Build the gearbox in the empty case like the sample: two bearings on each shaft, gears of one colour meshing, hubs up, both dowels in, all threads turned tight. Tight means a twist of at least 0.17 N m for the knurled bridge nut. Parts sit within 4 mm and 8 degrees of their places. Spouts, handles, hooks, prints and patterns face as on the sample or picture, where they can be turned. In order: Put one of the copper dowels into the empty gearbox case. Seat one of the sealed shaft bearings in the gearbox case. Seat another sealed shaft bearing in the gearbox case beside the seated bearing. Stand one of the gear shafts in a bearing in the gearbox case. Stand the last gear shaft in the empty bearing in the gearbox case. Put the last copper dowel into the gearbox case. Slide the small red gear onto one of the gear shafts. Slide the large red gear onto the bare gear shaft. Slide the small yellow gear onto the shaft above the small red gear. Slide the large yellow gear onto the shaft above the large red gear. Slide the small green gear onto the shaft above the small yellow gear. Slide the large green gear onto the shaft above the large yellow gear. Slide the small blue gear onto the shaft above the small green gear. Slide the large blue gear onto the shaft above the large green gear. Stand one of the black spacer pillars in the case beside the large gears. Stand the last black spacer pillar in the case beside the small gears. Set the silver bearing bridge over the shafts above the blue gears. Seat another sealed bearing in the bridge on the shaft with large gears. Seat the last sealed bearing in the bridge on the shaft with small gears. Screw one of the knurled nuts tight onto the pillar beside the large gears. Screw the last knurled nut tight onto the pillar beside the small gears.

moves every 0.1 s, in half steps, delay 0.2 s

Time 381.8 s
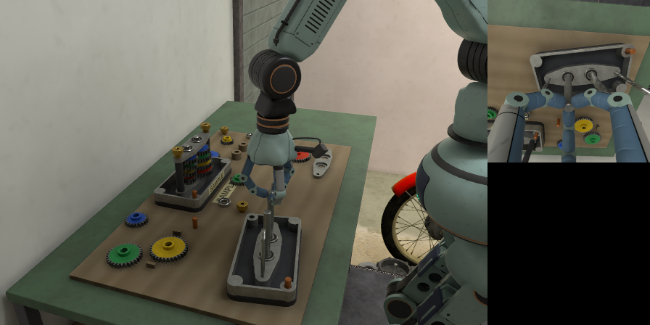C527 R512614432499600499428499430009t500487631i511506631m489506631e564484451

R502528501
R502524501
R500522500
hold
hold
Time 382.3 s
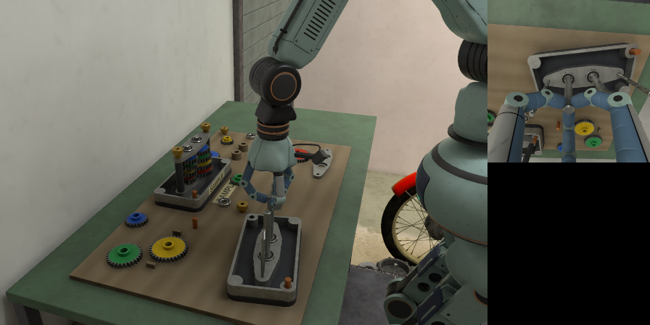C527 R512616432499600499428498430009t500488631i511506631m489506631e563485451

hold
hold
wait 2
R500510500t500514490i480489483m520489483
R500502500t500506497i491495495m509495495
R500500500t500499500i501500500m499500500
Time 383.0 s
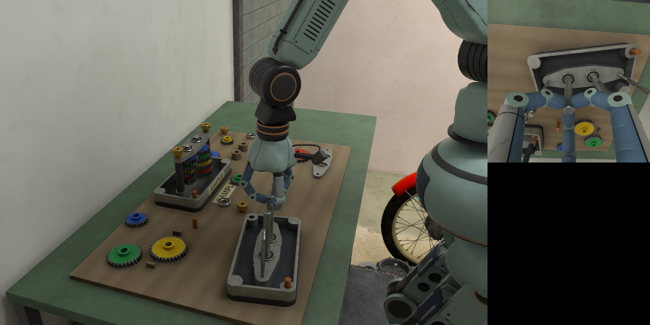C527 R512616432499600499428498430009t500488631i511506631m489506631e563485451

R500496500t500497500i502501500m498501500
R499476502t500495500i504502500m496503500
R492456503t500493500i506504500m494503500
R473462515500502500500t500495501m495503501
R449486526
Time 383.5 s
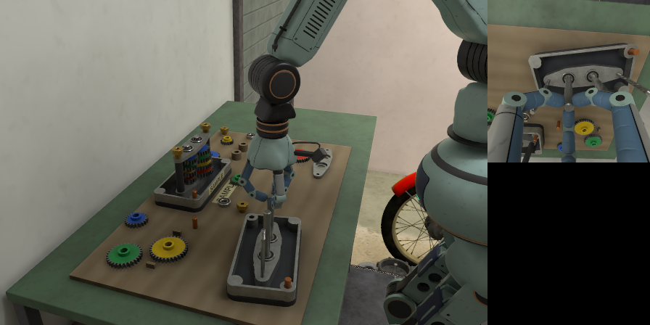C527 R512613432499600499428499430016t500483631i514507632m486508631e566482452

R429516535i501501501
R415540542500502500500
R412552545
R414558544
R415560542501502503500
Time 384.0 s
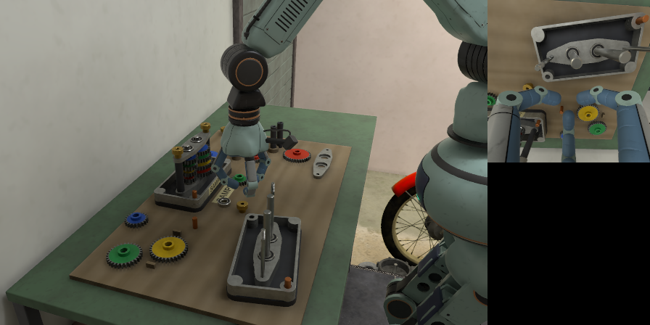C527 R495615441500600499427499431025t500479632i518510633m482510632e555494456

R418558541
R430550537500502500500
R444540528
R471522515501502503500
R492508503
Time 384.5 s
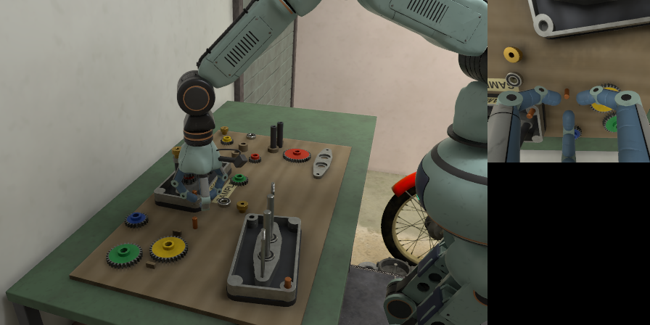C527 R473629452501600499426500433025t500479632i518510633m482510632e542516460

R500500500
hold
R500504500
R500524500
R500544500
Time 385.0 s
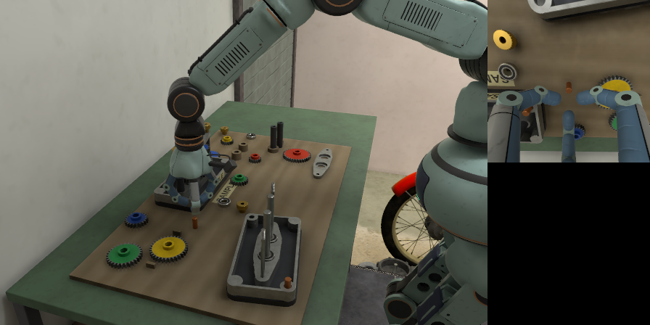C527 R471631453499600500426499433025t500479632i518510633m482510632e541517460

R500548500
R500538500
R500522500
hold
hold
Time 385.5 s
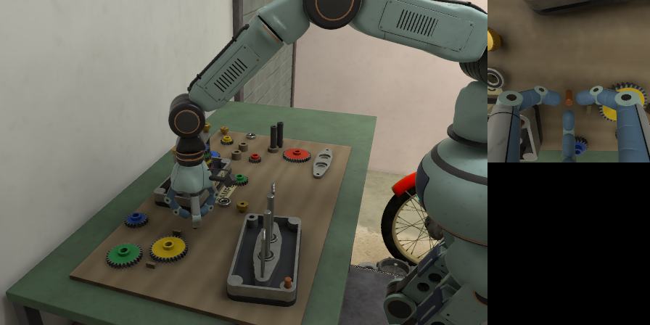C527 R471641453499600500426499433025t500479632i518510633m482510632e539524460

hold
Rt500505500i495498500m504498500
hold
Rt500505500i495497500m504498500
Rt500504500i496497500m504498500
Rt500503500i496497500m504498500
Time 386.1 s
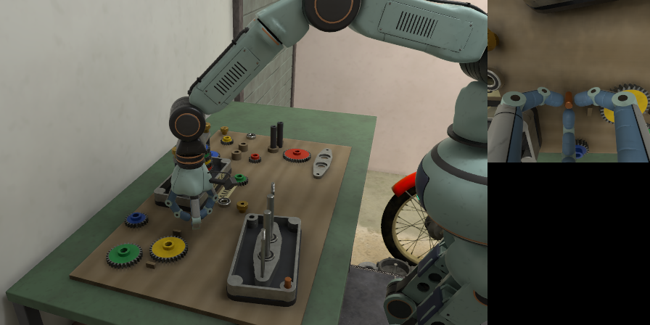C527 R471641453499600500426499433016t500484632i514508633m485508632e539524460

Rt500503500i495497499m504497500
Rt500504500i495497499m504497500
Rt500499500i500500499m502499500
Rt500503498i495497496m505498496
R500502500t500506495i490494492m509495492
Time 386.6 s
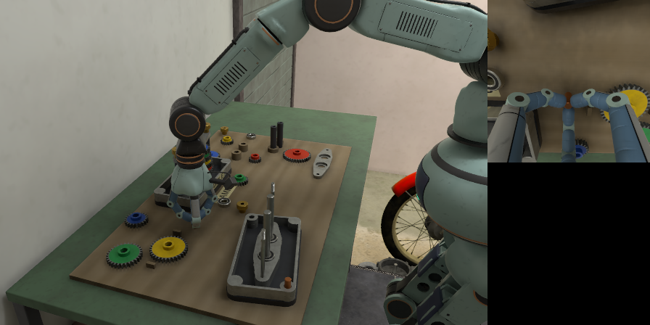C527 R471641453499600500426499433008t500487633i510506633m489506633e539524460

hold
Ri491495494m508495494
R500494500
R501482498
R507464498
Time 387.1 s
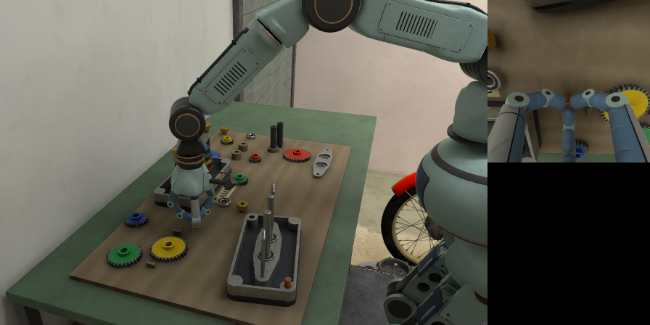C527 R471641453499600500426499433006t500488632i509505632m490505632e539524460

R518442498
R541438499500498500500
R568450496t500506496m509495494
R589474496500496500500
R603498494
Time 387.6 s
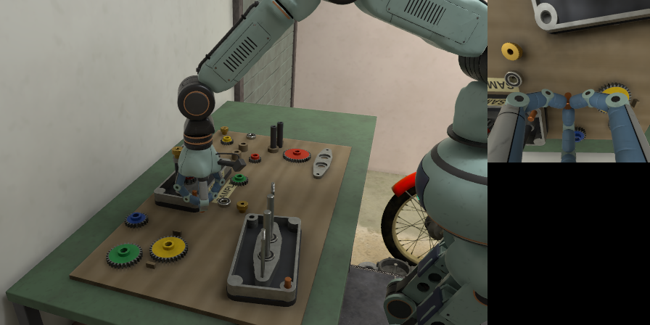C527 R480628453499600500426499432006t500488632i509505632m490505632e545508460

R599510493501498498500t500507496i490494493m510495493
R581512495501498498500t500506496i491495494m509495494
R555508497i492495494m508496494
R524504499
hold
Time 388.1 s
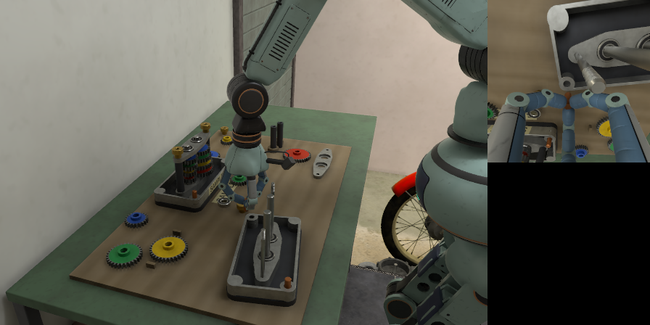C527 R503629451498600500428499431006t500488632i509505632m490506632e553495460

hold
hold
R500510500499500497500
R498522499498500495500
R498522499
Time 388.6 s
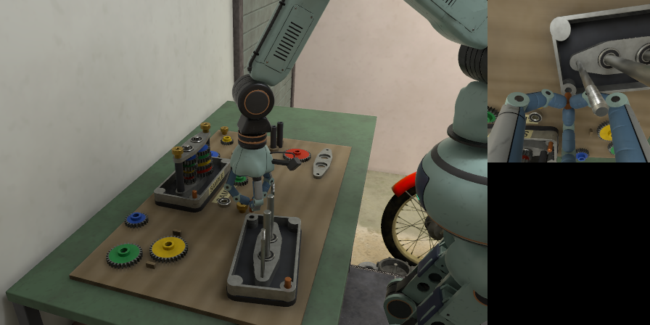C527 R503630451499600500428499431006t500488632i509505632m490506632e553496460

R500518500
hold
Rm509495494
R500502500t500507496i490494493m510494493
Rt500506496i492495494m509495494
R500504500t500509494i488493491m512493491
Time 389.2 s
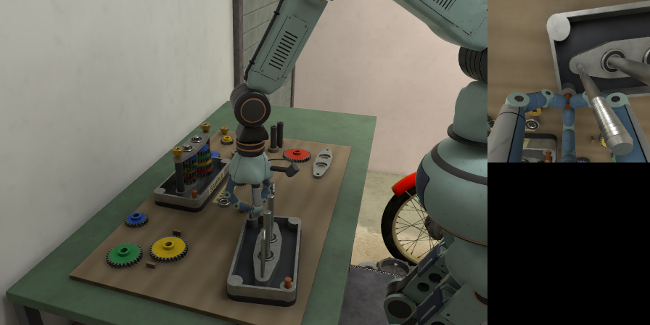C527 R503634451501600499428500431006t500488631i509505632m490506631e551499460

R500512500t500515489i481489482m519489482
R500522500t500518486i477486477m523487477
R500528500i477486476
R500532500m523486477
R502528501i476486476
hold
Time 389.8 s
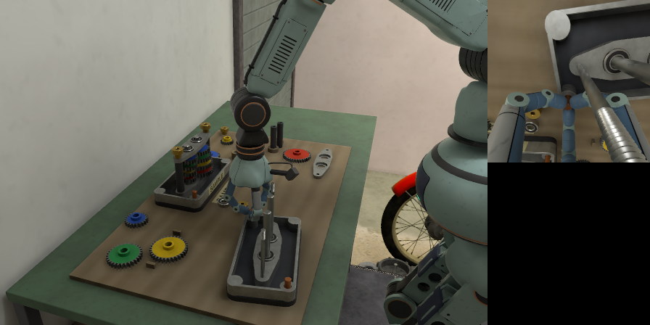C527 R503636451501600499428500431006t500488631i509505631m490506631e549501460

hold
R502512501t500509494i486492490m513492490
R502502501t500500501i499500500m501500500
R500500500t500498500i501501500m499501500
R500494500t500495500i504502500m497502500
